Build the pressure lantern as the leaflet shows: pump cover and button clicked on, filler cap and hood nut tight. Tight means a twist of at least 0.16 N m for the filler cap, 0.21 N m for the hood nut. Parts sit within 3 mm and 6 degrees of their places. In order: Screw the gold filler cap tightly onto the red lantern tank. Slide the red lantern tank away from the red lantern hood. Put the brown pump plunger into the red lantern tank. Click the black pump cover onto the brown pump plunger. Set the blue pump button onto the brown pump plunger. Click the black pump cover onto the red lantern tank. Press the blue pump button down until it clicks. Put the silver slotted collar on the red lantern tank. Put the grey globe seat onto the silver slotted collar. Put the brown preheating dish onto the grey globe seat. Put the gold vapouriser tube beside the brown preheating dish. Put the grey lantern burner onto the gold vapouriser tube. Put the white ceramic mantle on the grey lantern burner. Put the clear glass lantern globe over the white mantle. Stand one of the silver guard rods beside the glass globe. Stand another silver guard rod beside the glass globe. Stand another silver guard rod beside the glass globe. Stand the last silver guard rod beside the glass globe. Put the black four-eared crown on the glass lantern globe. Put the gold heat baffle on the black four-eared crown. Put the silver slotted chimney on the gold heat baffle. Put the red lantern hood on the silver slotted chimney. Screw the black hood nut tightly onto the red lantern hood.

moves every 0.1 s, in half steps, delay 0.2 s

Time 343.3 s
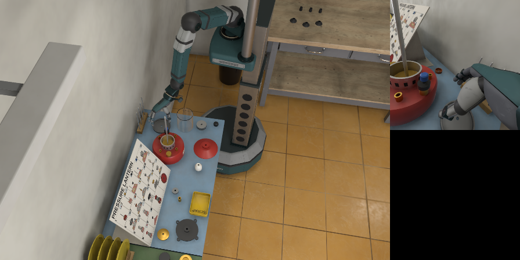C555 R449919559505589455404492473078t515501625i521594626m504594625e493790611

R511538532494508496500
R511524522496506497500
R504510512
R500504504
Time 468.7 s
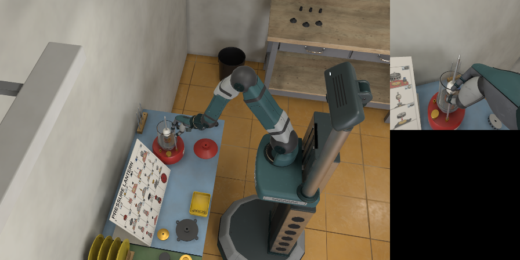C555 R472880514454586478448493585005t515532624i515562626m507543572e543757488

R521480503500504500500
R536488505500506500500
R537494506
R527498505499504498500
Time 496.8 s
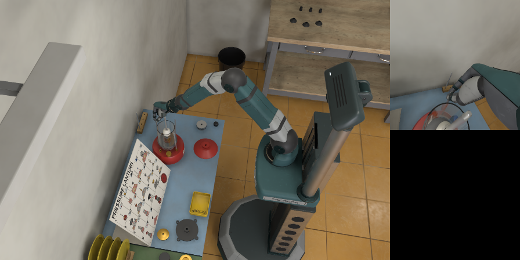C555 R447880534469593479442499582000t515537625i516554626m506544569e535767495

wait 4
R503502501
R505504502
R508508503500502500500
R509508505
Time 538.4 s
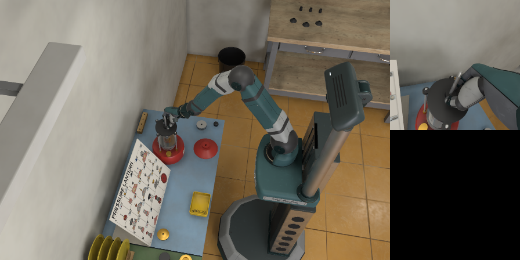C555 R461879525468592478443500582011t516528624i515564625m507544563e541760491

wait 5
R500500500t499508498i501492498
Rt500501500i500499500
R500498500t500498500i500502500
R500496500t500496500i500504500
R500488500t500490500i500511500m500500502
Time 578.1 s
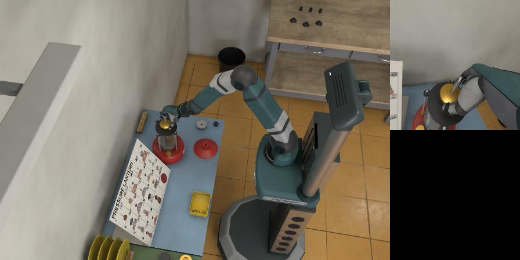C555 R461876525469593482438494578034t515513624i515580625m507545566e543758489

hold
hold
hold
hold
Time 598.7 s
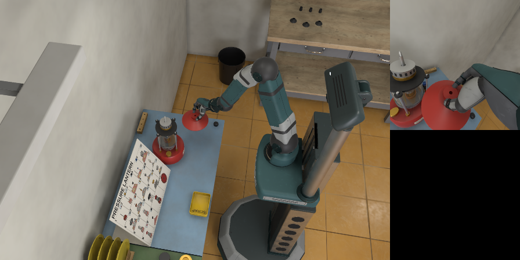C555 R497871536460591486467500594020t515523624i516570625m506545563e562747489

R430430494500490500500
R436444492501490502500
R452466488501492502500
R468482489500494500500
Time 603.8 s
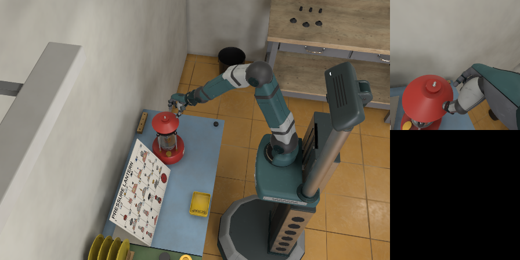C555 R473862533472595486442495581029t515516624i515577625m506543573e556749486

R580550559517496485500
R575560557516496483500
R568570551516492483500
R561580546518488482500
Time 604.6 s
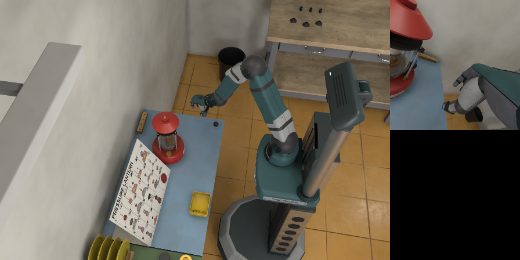C555 R501888554494600508431490572029t515516624i515577625m506543574e553757503

R551594531515486481500
R553592530514488482500
R558588532512490483500
R558584532512490483500
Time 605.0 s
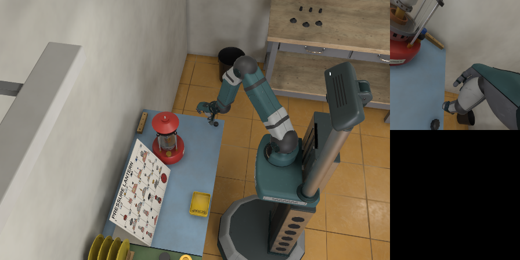C555 R511908561506598518423493563029t515516624i515577625m506543574e548771516

R555576531510492484500
R549566527509494487500
R537546520506496490500
R523530511504496494500
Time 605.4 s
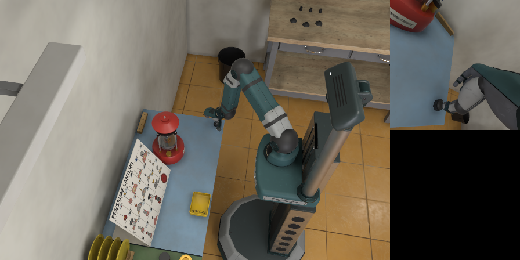C555 R522924567516595526418498558029t515516624i515577625m506543574e547785527

R512512505
R505504502
R503500501500500500500
hold
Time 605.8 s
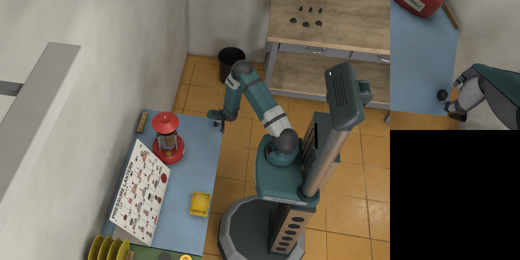C555 R526930569519594529417500556029t515516624i515577625m506543574e548792531

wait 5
R501508502t500502500i500498500
R502518504t500507499i501493499m500500499
R501530502t500503500i500498500m499500500
R501534502t500508499i500493499m500500498
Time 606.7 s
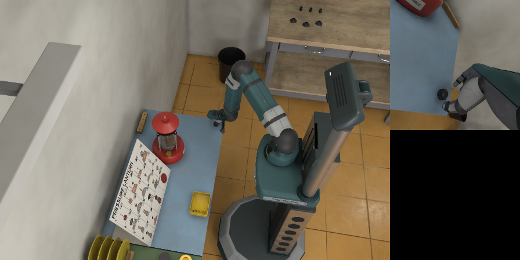C555 R527931569519594529417500556028t515517624i515576625m506543574e548792532

R500526500t500501500i500499500m500500501
R500516500t500507499i500492499m500500499
R500508500t500498501i500502501m500500501
hold
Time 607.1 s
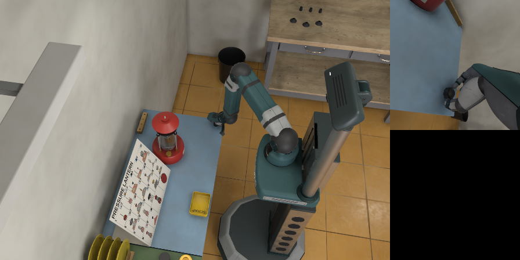C555 R527936570519594529417500556019t515523624i515571625m506543573e548798534

hold
Rt500498500
Rt500506500i500495500
Rt500506500
Ri500494500
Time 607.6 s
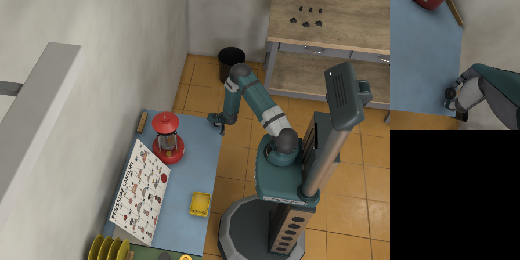C555 R527937570519594529417500556022t515521625i515573626m506543574e547799534

Rt500505500i500494500
Rt500505500i500494500
Rt500503499i500496499
Rt500509497i501491497m500500498
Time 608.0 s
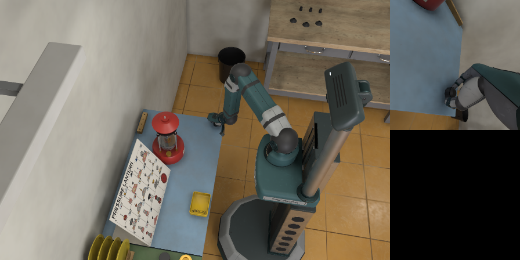C555 R527937570519594529417500556014t515527625i515567626m506543574e547799534

Rt501515495i502485495m500500497
R500498500t501516495m500500497
R497492499t501516495i502485495m500500497
R493480495t501516496m500500497
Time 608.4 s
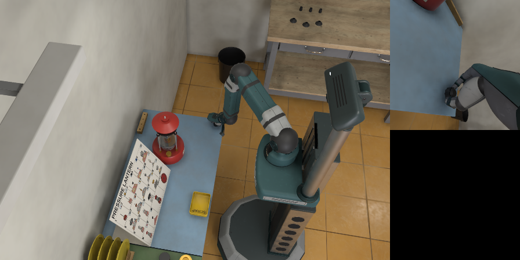C555 R527937570519594529417500556011t515528624i515566625m506543572e547799534

R480464486500494500500m500500497
R464446477500490500500m500500497
R449428469500486500500
R442414464500484500500m500500497
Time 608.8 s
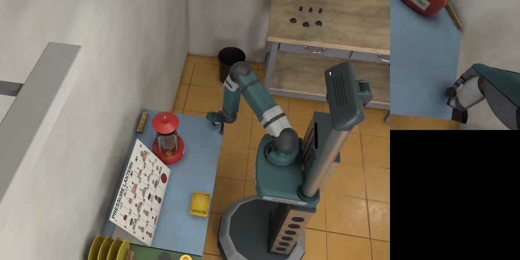C555 R524932568518594529416500554011t515528624i515565625m506543568e547795532

R439408463500484500500
R439408463498484501500
R439408463498484501500m500501498
R439406463500484500500
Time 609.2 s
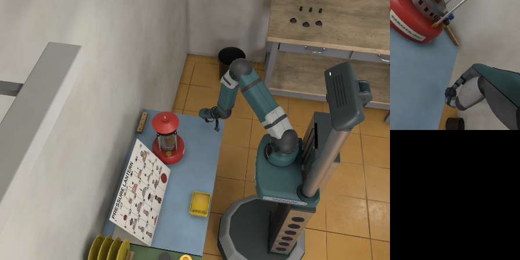C555 R513915561515594531410500544011t515528624i515565625m506544565e545780522

R439404463500484500500
R439404463497486499500
R438404464497486499500
R438406466500486500500
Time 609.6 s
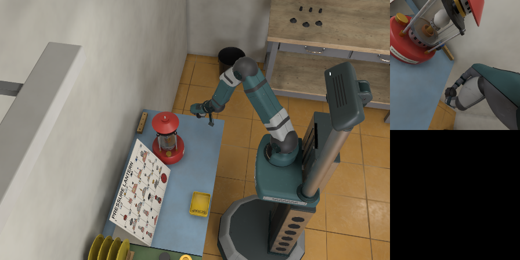C555 R501895554512594533406500534012t515528624i515565625m506544563e547765508

R438408464500486500500
R435408463500486500500
R430410463500484500500
R429414459500484500500
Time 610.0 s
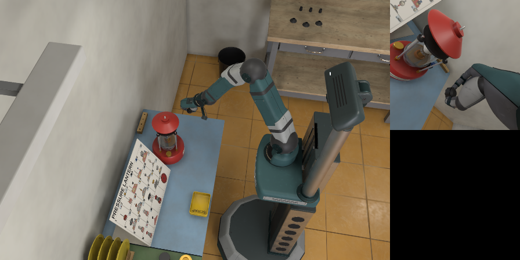C555 R488876547508594533403500524012t515528624i515565625m506544563e552755495

R425422452500484500500
R423432444498482501500
R429456437500482500500
R437476435500484500500
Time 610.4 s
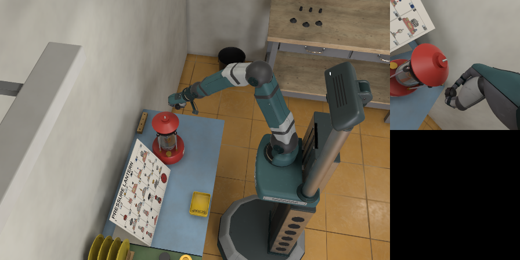C555 R474859539505594534401500513012t515528624i515565625m506544563e556749487

R454494447500488500500
R472502462500492500500
R488504479
hold
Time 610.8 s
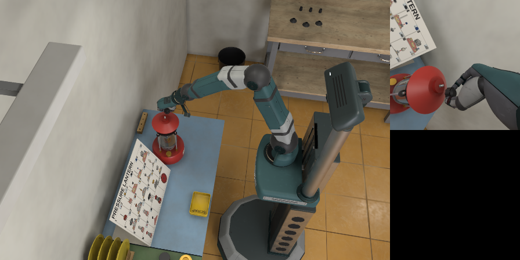C555 R462855528501594534400500503012t515528624i515565625m506544563e553749482

hold
R499500498500500500500
hold
hold
hold
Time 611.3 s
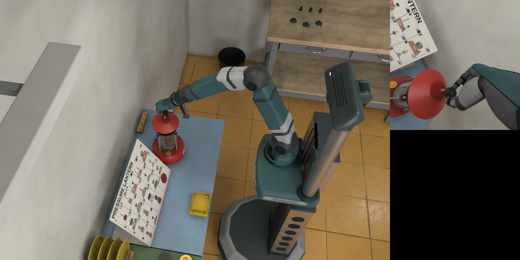C555 R461855526501594534400500501012t515528624i515565625m506544563e553750482

hold
R498502496500498500500
R496504493
R495504489501496502500
R494504492503496501500
R497506495
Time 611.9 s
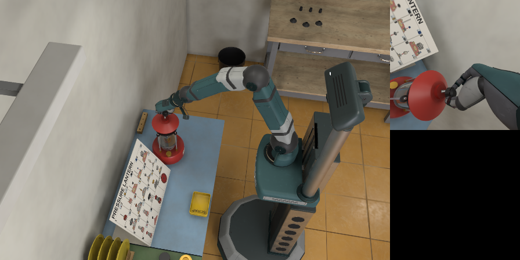C555 R461856525500594534400500500012t515528624i515565625m506544563e552750482

R498510496
R499512498
R500512500
R500512500
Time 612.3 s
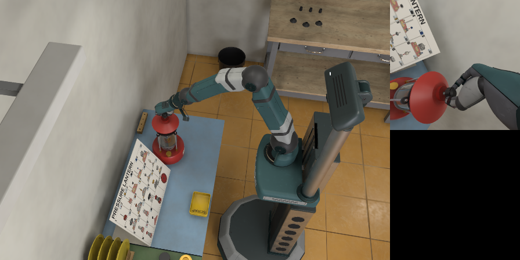C555 R460857524499594535400500499012t515528624i515565625m506544563e551750482

R500512500
R500508500
R500504500
hold
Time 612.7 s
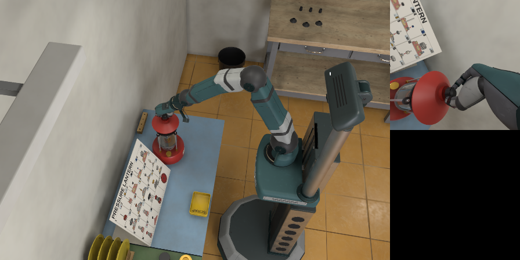C555 R460860524499594535400500499012t515528624i515565625m506544563e550751482

hold
R499500503496504500500
R499500503491510500500
R500500504485516501500
R498500505483522502500
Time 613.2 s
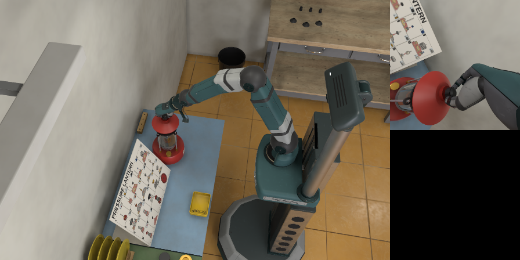C555 R460860524500594534400500500012t515528624i515565625m506544563e550751482

R498500505479528503500
R499500507478530504500
R501500506476532505500
R501500506476532505500
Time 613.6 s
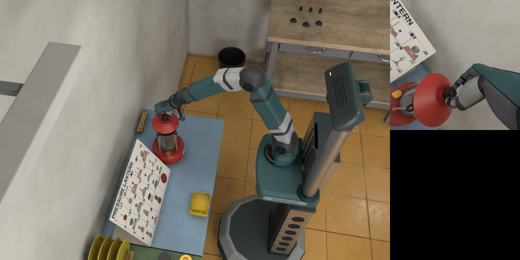C555 R460860524503598521401500517012t515528624i515565625m506544563e549752483

R501500506477532507500
R501500506479532508500
R503502505480532510500
R503502505479534512500
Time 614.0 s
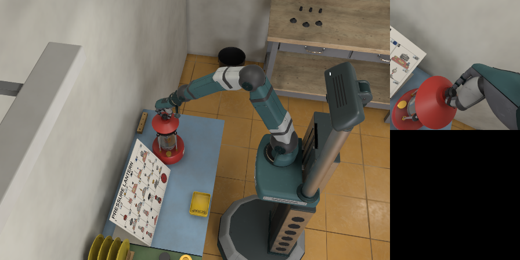C555 R460860524502600504408500539012t515528624i515565625m506544563e549752484

R504502504480534514500
R504502504482532513500
R504502504482532513500
R504502504483532515500
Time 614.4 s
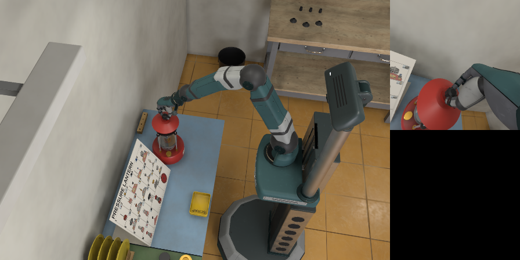C555 R460860525492599490420500559012t515528624i515565625m506544563e550752485

R504502504484528517500
R504502503486524516500
R504502503490518512500
R504502503493512508500
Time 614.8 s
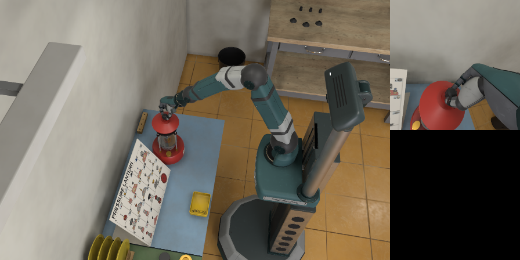C555 R461860525479596482434500575012t515528624i515565625m506544563e551751485

hold
hold
hold
hold
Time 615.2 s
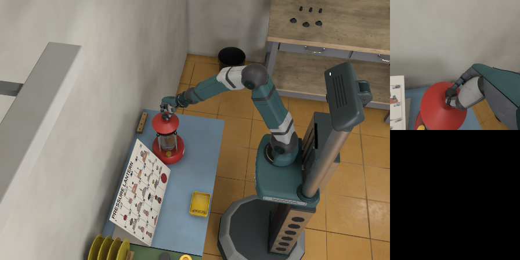C555 R461860525473594479439500580012t515528624i515565625m506544563e552751485

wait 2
Rt500509498i501493499
R500500500t499500500i500499500
R500498500t500498500i500502500
Rt500496500i500504500
R501500497502496499500t500489500i500511500m500499503
R502502495504492496500t500477499i500523500m500500506
R502502490508486494500m500499507
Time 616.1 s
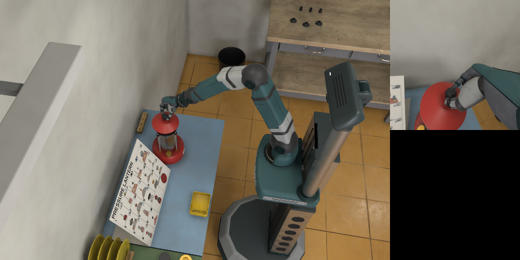C555 R461860525473594479439500579017t515525625i515569625m506544563e552751485

R501498484513478491500m500500506
R500498478516472488500t500495500m500500505
R499498476518470487500
R500498478518468487500m500500502
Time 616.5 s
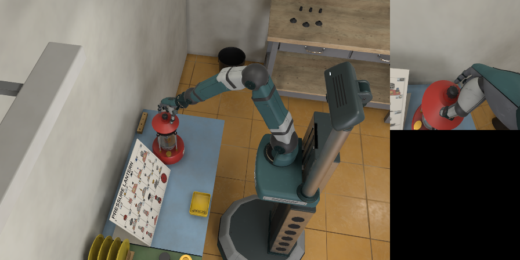C555 R461860523480597483430498571048t515503624i515590625m506543571e552751484

R503500479518468487500t500501500
R507502483515470486500
R510502488515474486500
R510502497510480488500
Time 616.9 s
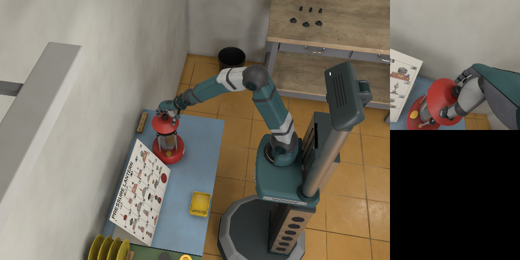C555 R462860519492599493416497554049t515503624i515590625m506544574e552750482

R509502505507488492500
R508502512
R511500517502502499500
R512500516
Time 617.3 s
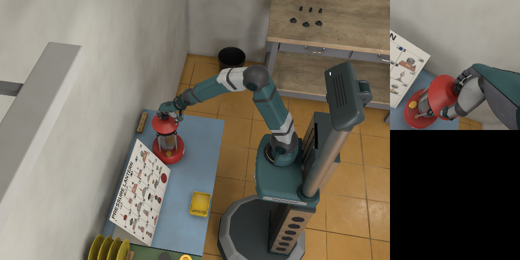C555 R465860519500600500410500543048t515504624i515590625m506544574e552750482

R518500514500504500500
R520500513500504500500i499497500
R522500514500504500500i499495501
R525500510500504500500i499493501
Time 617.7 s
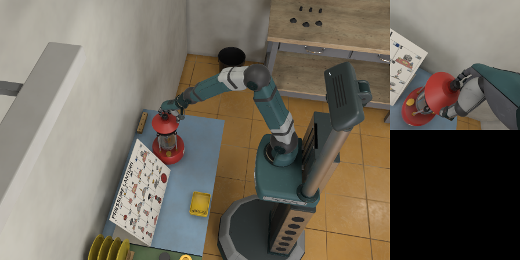C555 R467860521500600500411500545051t515504624i516595625m506544574e553749482

R526500503i499491501
R524500495i500490501
R522500489i501489501
R519500484i502490501
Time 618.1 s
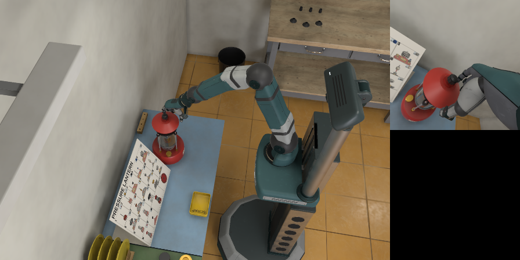C555 R471860523500600500412500547051t515504624i513595624m506544574e556748482

R514500480i502492501
R506500477500496500500i502496501
R500500478i501502500
R495498480500496500500i500505500
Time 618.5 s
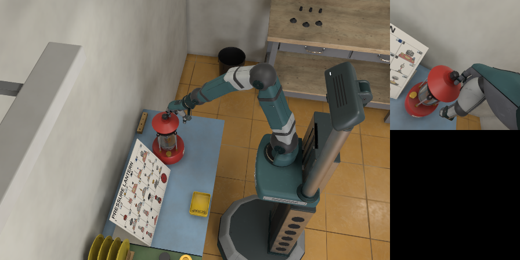C555 R475860520500600500411500546045t515504624i515584626m506544574e558747481

R491500482499496498500i500506499
R484500486499496498500
R479500490500496500500i500504499
R476500496i500505500
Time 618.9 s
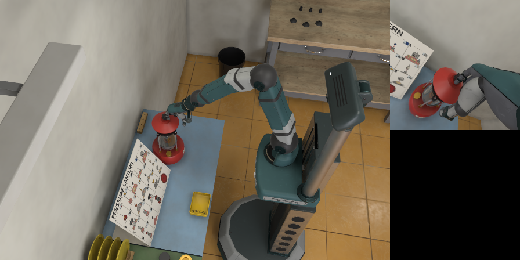C555 R474860516500600500410500544047t515504624i515587625m506544574e558747480

R476500501500498500500i500507500
R477500507i499509500
R480500514i499509499
R486500520501502502500i498508499
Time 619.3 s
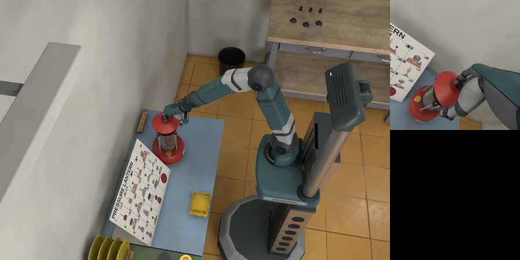C555 R470860515500600500409500542047t515504624i516587626m506544574e556748480

R490500525501504502500
R497500526500506500500i497505499
R504500527500506500500
R512498523500506500500i497499499
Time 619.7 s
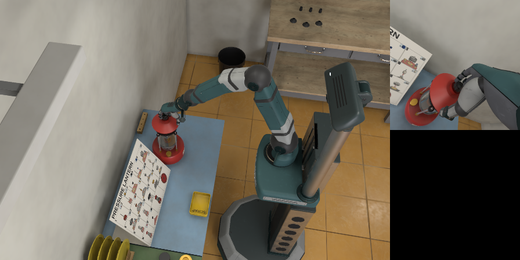C555 R466860518500600500409500542050t515504624i516595625m506544574e554749481

R517498521500506500500i498497500
R520500514i499495500
R522500509500504500500i500494501
R522500500i501493501
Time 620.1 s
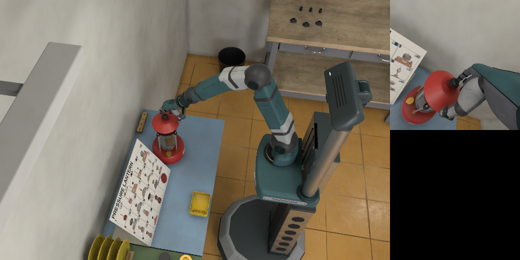C555 R468860522500600500411500546052t515504624i513597624m506544574e554749482

R524500495i501492501
R522500489i502491501
R517500485i502490501
R510500479500496500500i502492501
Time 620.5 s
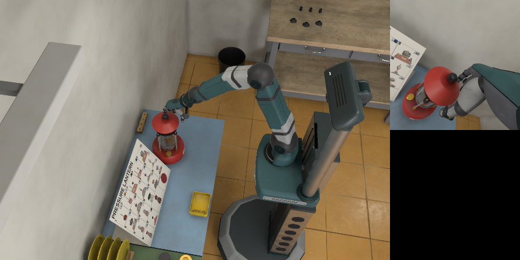C555 R473860523500600500412500547050t515504624i513594624m506544574e557748482

R506502475i502495501
R499500476500494500500
R492500479i500503500
R488500484500496500500i500505500
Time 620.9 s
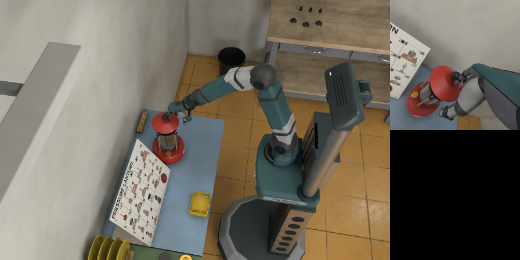C555 R475860519500600500411500546046t515504624i515585625m506544574e559747480

R482500486500496500500
R480500492500496500500i500504500
R477500498i500505499
R476500505
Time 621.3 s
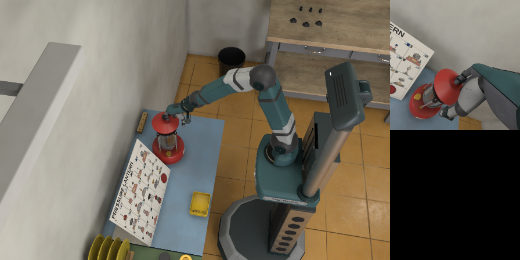C555 R472860516500600500410500543046t515504624i515586626m506544574e558747480

R478500509i499508499
R487500509500500500500i498510499
R495500507i498510499
hold
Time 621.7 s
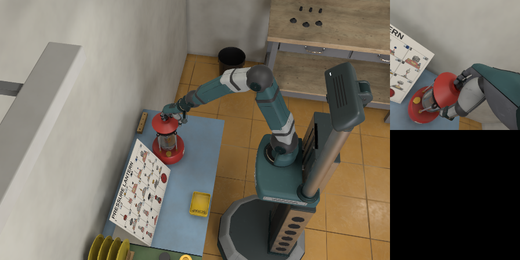C555 R468860516500600500409500542047t515504624i516587625m506544574e555748480

Ri498507499
hold
R495500512i497503499
R492500520500502500500
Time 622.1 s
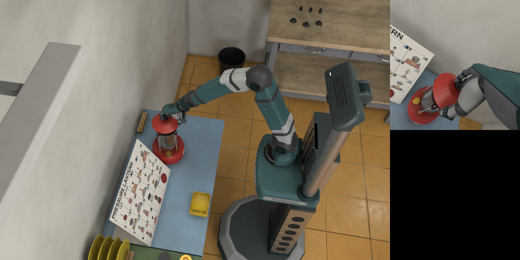C555 R468860516500600500409500542050t515504624i516593625m506544574e555748480

R494500525500504500500i497501500
R498500528500506500500i498500500
R503498528i498498500
R504500527500506500500i499496500
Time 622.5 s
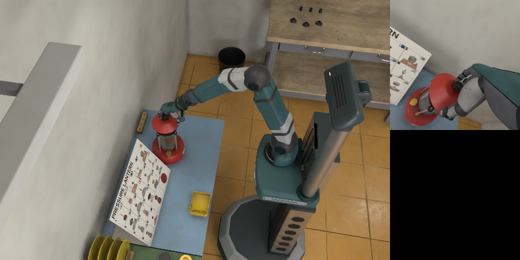C555 R466860519500600500410500543051t515504624i515596625m506544574e554749481

R507500523500506500500i499495501
R505500520i501496501
R489500514
R472500507500498500500i502499500
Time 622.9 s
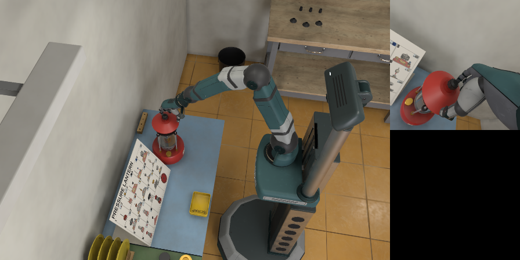C555 R467860523500600500411500546049t515504624i513592625m506544574e553750483

R463500502
R469500500500498500500
R482502500
R493500499
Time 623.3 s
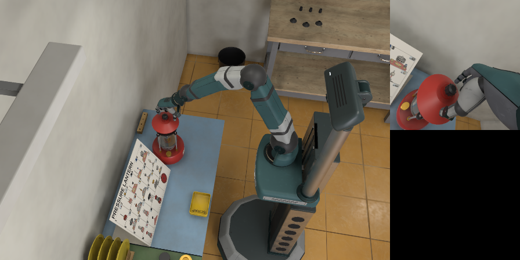C555 R462860525500600500411500545048t515504624i515590625m506544574e550751484

hold
hold
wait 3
R504496489499498498500
R509492478497498495500
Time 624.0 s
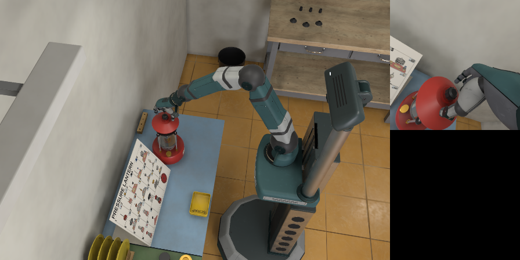C555 R460860525500600500411500545048t515504624i515590625m506544574e549752485

R519494462497496495500
R526500454498494496500
R528504462501494502500
R524504477503496505500
